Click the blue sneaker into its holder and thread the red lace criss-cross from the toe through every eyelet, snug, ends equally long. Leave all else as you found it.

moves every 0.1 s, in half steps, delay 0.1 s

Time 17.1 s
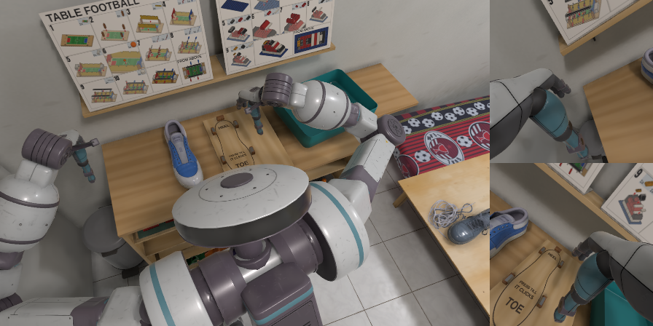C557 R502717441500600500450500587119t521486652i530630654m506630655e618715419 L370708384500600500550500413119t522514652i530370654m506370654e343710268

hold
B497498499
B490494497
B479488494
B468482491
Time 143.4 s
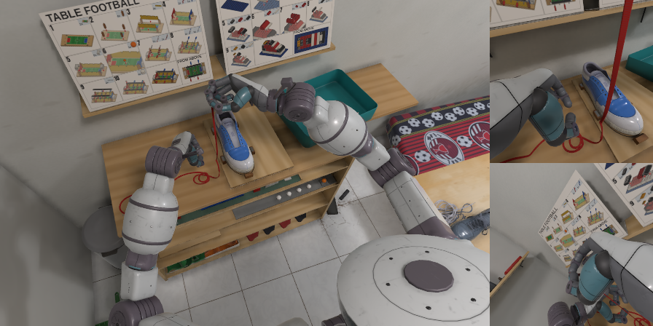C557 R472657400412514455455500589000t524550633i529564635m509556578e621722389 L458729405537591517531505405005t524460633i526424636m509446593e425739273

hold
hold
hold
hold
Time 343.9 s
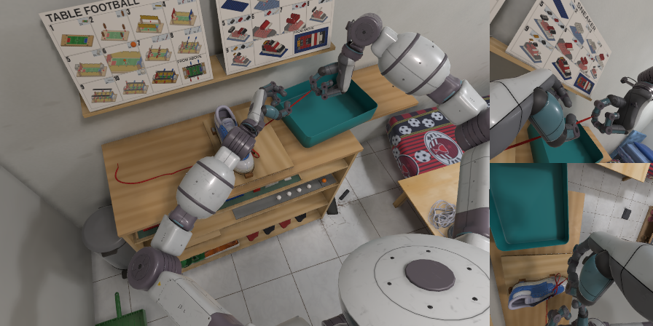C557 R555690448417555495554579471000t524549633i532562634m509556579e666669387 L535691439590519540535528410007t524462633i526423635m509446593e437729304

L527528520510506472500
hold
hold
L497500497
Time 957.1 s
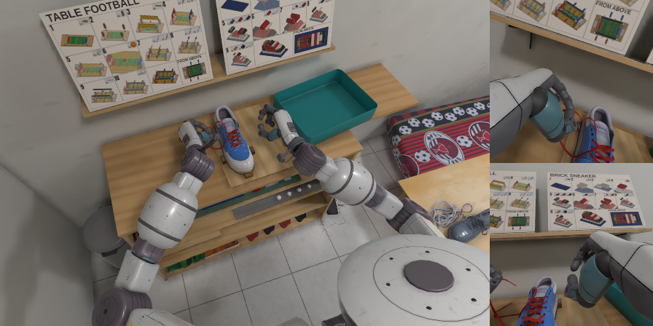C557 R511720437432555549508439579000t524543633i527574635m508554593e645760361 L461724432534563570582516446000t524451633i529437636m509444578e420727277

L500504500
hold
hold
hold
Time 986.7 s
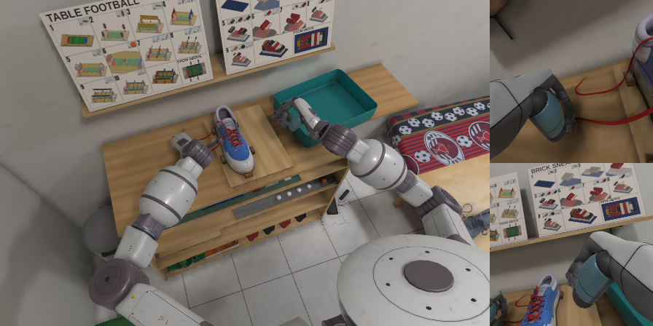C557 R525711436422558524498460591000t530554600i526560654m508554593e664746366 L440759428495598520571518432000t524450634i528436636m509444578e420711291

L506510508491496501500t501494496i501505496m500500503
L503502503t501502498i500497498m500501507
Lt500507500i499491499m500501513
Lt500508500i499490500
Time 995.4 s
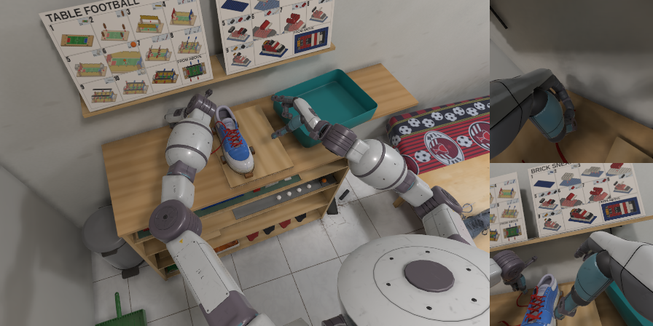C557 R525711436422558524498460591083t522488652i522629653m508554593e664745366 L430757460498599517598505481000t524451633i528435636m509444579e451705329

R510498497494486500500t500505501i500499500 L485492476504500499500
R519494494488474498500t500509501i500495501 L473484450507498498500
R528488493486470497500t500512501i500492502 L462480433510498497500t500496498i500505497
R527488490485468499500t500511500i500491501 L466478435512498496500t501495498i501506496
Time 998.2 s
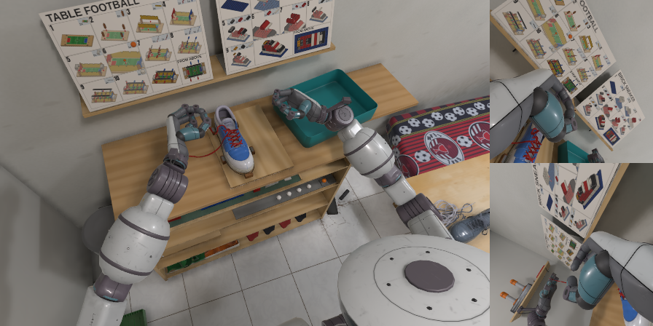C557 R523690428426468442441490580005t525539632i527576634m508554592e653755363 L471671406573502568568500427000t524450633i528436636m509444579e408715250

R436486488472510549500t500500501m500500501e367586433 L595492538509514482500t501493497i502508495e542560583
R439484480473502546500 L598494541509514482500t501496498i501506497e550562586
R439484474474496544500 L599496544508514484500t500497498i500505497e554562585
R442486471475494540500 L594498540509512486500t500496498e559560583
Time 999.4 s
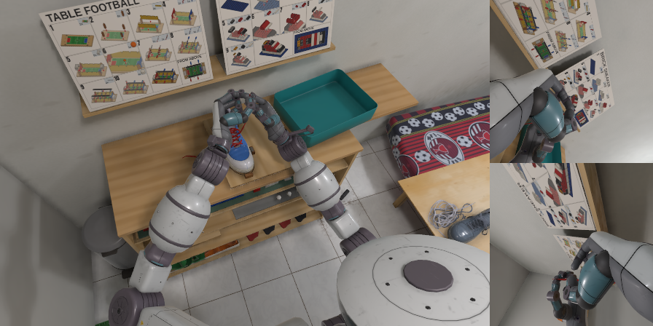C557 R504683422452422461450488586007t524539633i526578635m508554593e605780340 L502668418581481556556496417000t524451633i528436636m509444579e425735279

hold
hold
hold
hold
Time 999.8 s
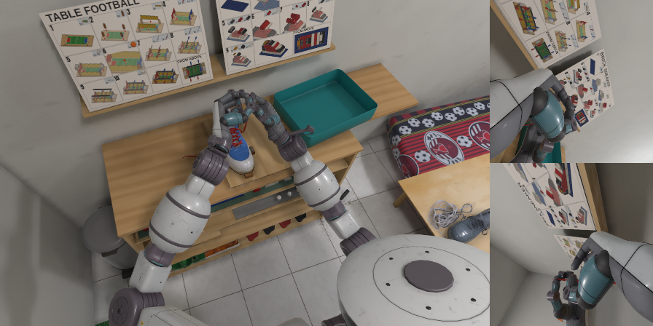C557 R504683422452422461450488586007t524539633i526578635m508554593e605780340 L502668418581481556556496417000t524451633i528436636m509444579e425735279

hold
hold
hold
hold
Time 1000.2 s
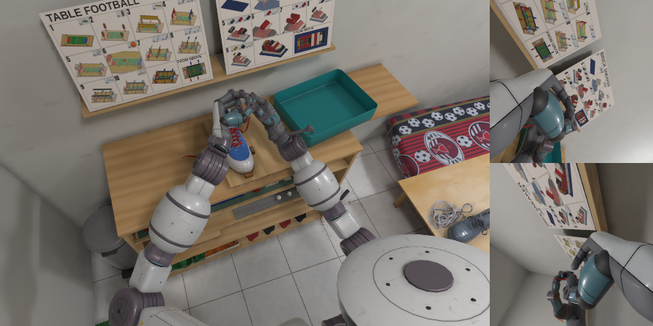C557 R504683422452422461450488586007t524539633i526578635m508554593e605780340 L502668418581481556556496417000t524451633i528436636m509444579e425735279

hold
hold
hold
R489492494
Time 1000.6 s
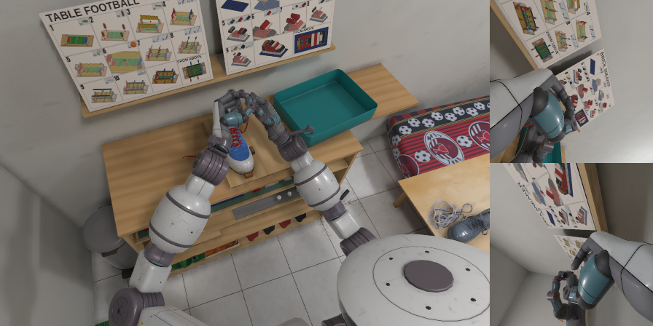C557 R504683422452422461450488586007t524539633i526578635m508554593e605780340 L502668418581481556556496417000t524451633i528436636m509444579e425735279

R481484489
R473478486
R475480487
R484486490
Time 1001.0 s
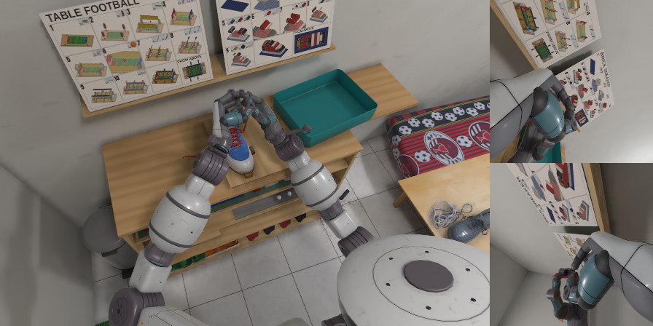C557 R500680420452422460450488586007t524539633i526578635m508554593e603779340 L502668418581481556556496417000t524451633i528436636m509444579e425735279

R494492492
hold
hold
hold
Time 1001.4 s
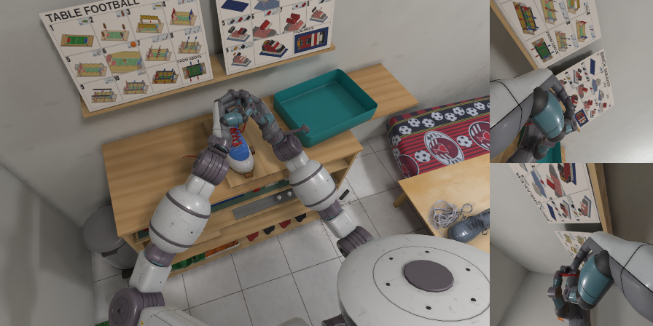C557 R499678419452422461450488586007t524539633i526578635m508554593e602778340 L502668418581481556556496417000t524451633i528436636m509444579e425735279

Rt500504500i501497500
Rt500505500i501495500
Rt500505500
Rt500503500i500495500
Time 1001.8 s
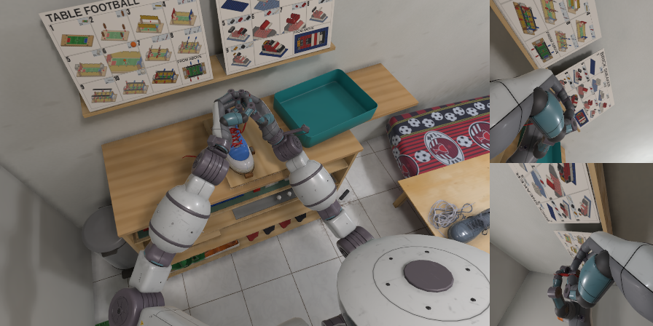C557 R499679419452422461450488586001t524543633i527574635m508554593e602779340 L502668418581481556556496417000t524451633i528436636m509444579e425735279

Rt500503500i500495500
Ri500495500
Rt500503500i501495500
Rt500504500i501495500
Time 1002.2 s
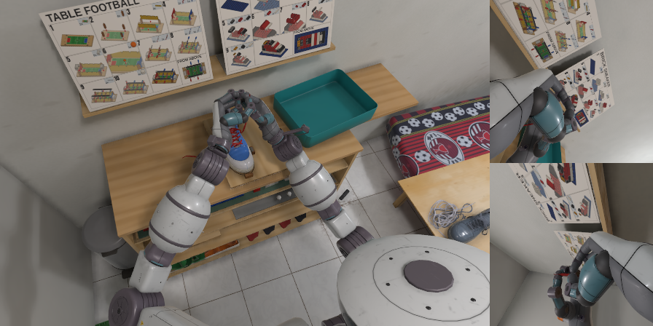C557 R499679419452422461450488586000t524546633i527569635m508554593e602779340 L502668418581481556556496417000t524451633i528436636m509444579e425735279

Rt500504500i501495500
Rt500504500i501495499
Rt500505499
Rt500502499i500499499
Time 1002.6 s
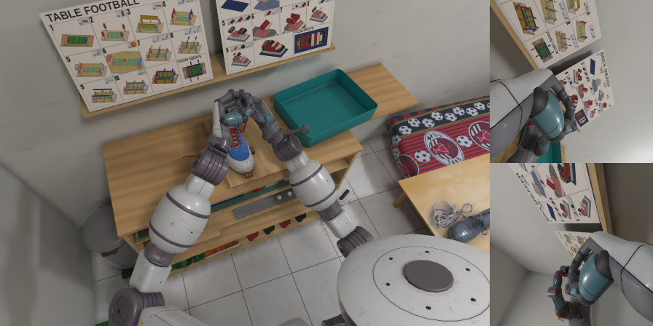C557 R499679419452422461450488586000t524548634i528565636m508554593e602779340 L502668418581481556556496417000t524451633i528436636m509444579e425735279

Rt500503498i500497498m500500499
Rt500505497i500494497m500500497
Rt501508496i501492496m500499496
Rt501511494i502490494m500500496
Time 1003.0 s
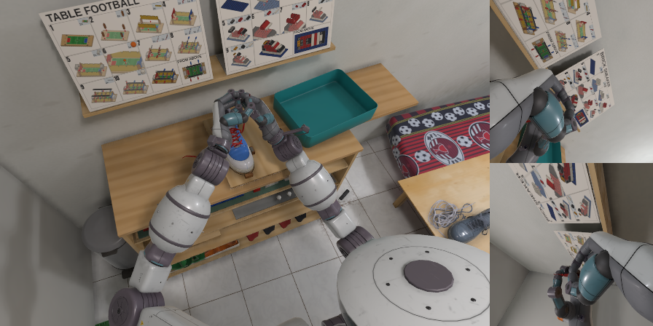C557 R499679419452422461450488586000t524549634i528565636m508554591e602779340 L502668418581481556556496417000t524451633i528436636m509444579e425735279

Rm500500496
Rm500500496
Ri502490494m500500496
Rm500500496
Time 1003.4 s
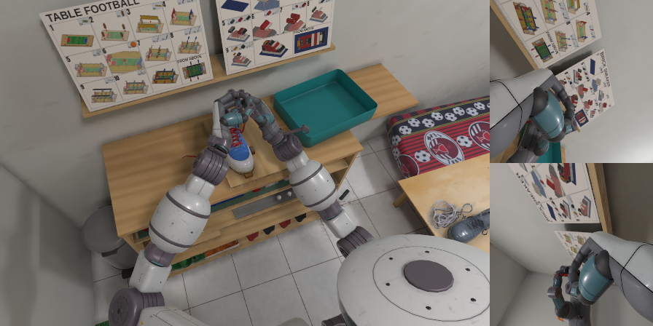C557 R499679419452422461450488586000t524549634i528564636m509554586e602779340 L502668418581481556556496417000t524451633i528436636m509444579e425735279

Rm500500496
Rm500500496
hold
Rm500501498 Lt500498499i500502498m500501503
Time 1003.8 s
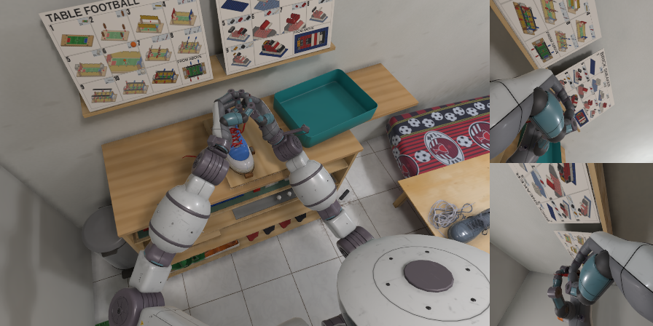C557 R499679419452422461450488586000t524549634i528564636m509554581e602779340 L502668418581481556556496417000t524451633i528436636m509444579e425735279

Rm500501498 Lt500503500i500496499m500502508
Rm500501498 Lt500506500i499491499m500501509
Rm500501499 Lt500507501i499491500m499500508
Lt500504500m499499508
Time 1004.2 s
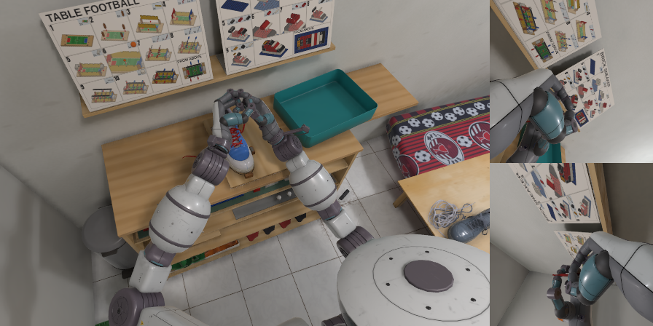C557 R499679419452422461450488586000t524549634i528564636m509555578e602779340 L502668418581481556556496417000t524455633i527430635m509446587e425735279

hold
Lm500500503
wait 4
L498500499
L488500492
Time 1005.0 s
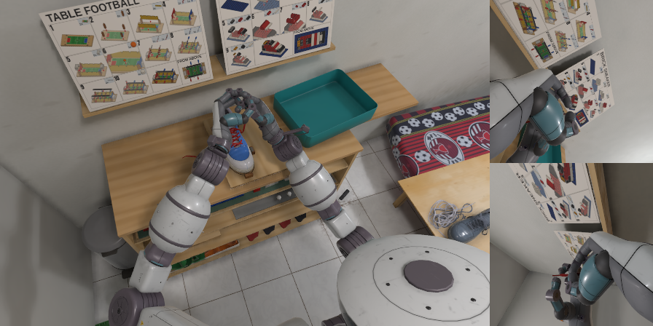C557 R499679419452422461450488586000t524549634i528564636m509556578e602779340 L502668418581481556556496417001t524457633i527426636m508446593e425735279

L476498483
L468492478
L468488478
L478490486
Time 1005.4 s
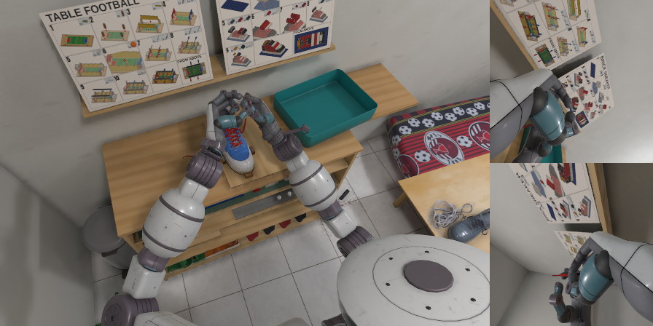C557 R499679419452422461450488586000t524549634i528564636m509556578e602779340 L497667414581481556556496418001t524457633i527426636m508446593e422733275

hold
hold
hold
hold
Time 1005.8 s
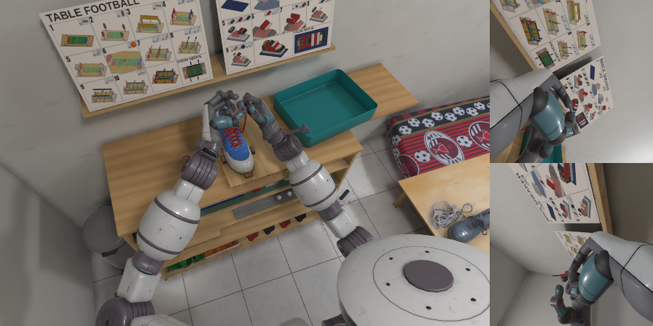C557 R499679419452422461450488586000t524549634i528564636m509556578e602779340 L495666413581481556556496417001t524457633i527426636m508446593e420731272

hold
R519506500515484486500e543480539 L463510478495494513500e467460456
R537514503530468470500e593450584 L427520461488486528500e442424418
R549516505537460462500e614424609 L414528456485482537500e440412406
R545518504538458460500e599412608 L426540465485482541500e456424422
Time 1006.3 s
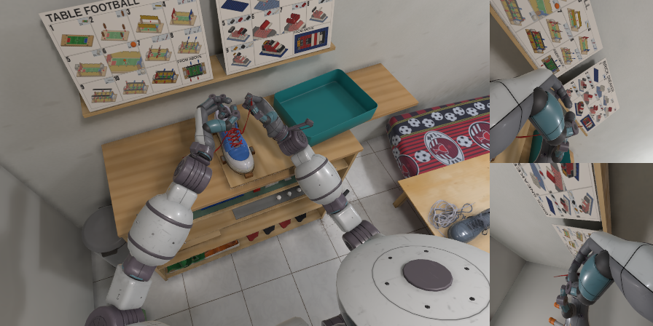C557 R502680418450431448440485578000t524549634i528564636m509556578e610774348 L487669410579491560560498420001t524457633i527426636m508446593e414724264

R539524510538462460500e579404600 L434558483485482548500
R533528516538472458500 L440568495485482554500
R529532521535496455500 L450574503486482557500
R526536522533522455500 L459576507486482557500
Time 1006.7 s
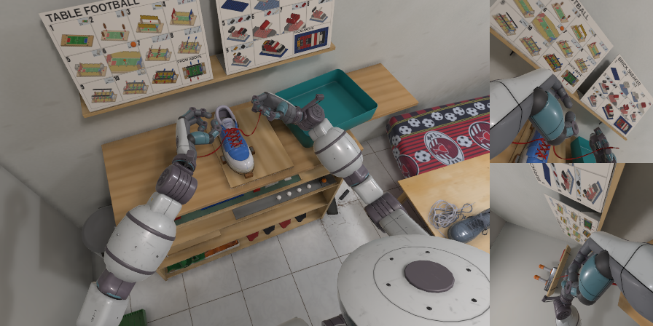C557 R510686419452461421418488556000t524549634i528564636m509556578e627756368 L473681405568523570569512429001t524457633i527426636m508446593e407711251

R521538525533536455500 L476574513492482552500
R515540529533540455500 L489574519495482549500e510522525
R508544531533540455500 L504580531500482547500e518542538
R504548531533538455500 L514578537505482544500e527560548
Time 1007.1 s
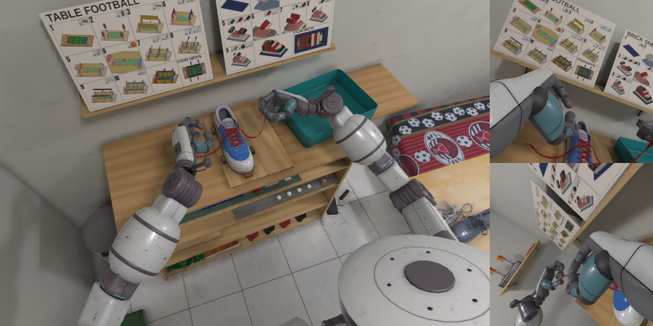C557 R513696424430498429429499570000t524549634i528564636m509556578e648744373 L466698408544549575569535436001t524457633i527426636m508446593e408712252

R502546535535536455500 L524580540509482541500e536572553
R498544540536536458500 L527572537510482538500e539568550
R494546547540532459500 L521546525506488525500e526544533
R489548549540526459500 Le510518512
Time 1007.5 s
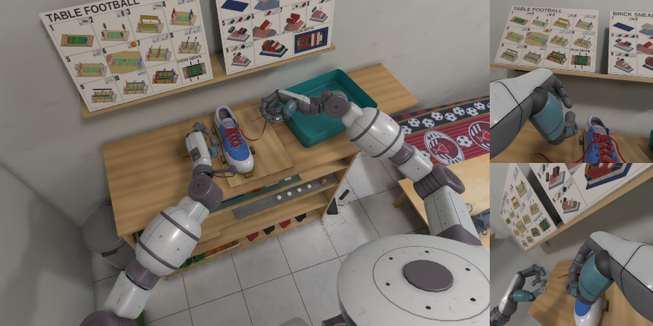C557 R513708433420536453449499586000t524549634i528564636m509556578e662728378 L468714416518555582562558447001t524457633i527426636m508446593e414725262

R486550552540524459500
R481550553542524460500 L500500500
R479550548539522461500
R478546539536520466500
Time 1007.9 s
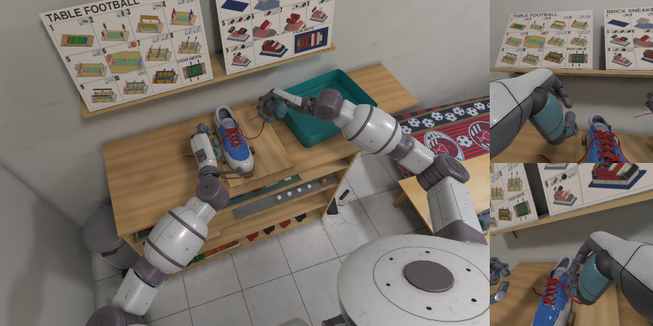C557 R511719445429568481463486592000t524549634i528564636m509556578e660720382 L469717417514555582561561449001t524457633i527426636m508446593e416727264

R475538523528514474500
R474532508522510480500
R470530500519506483500
R474528497516504485500
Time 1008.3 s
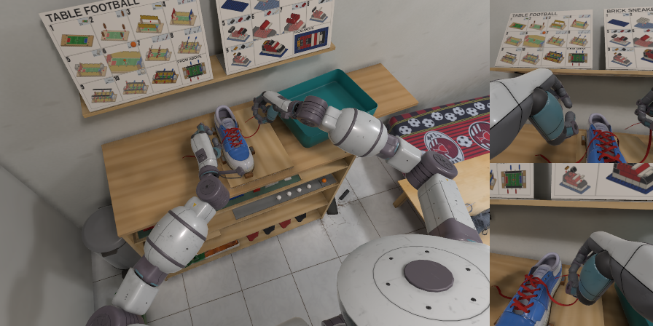C557 R507728451443582503468474591000t524549634i528564636m509556578e651720385 L469717418514555582561561449001t524457633i527426636m508446593e416727264

R482518498510504491500
hold
hold
hold
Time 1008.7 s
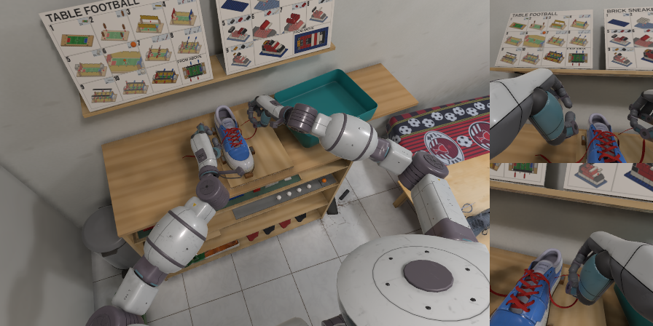C557 R504732451449585511468469590000t524549634i528564636m509556578e647722385 L469717418514555582561561449001t524457633i527426636m508446593e416727264

hold
hold
hold
hold
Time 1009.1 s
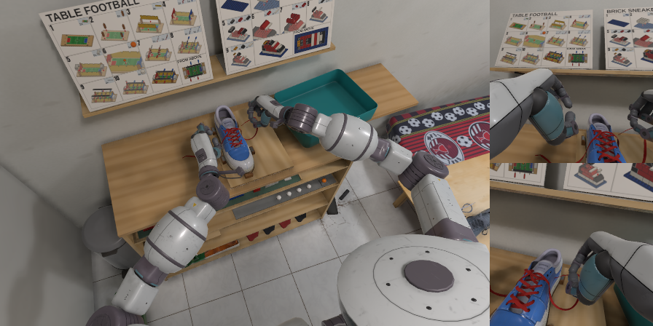C557 R504732451449585511468469590000t524549634i528564636m509556578e647722385 L469717418514555582561561449001t524457633i527426636m508446593e416727264

hold
hold
hold
hold
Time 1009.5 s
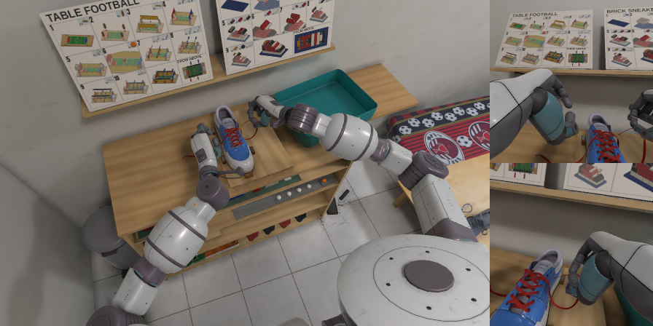C557 R504732451449585511468469590000t524549634i528564636m509556578e647722385 L469717418514555582561561449001t524457633i527426636m508446593e416727264

hold
hold
Lt515493503i499492504m500501506
Lt542476499i498456512m498488537
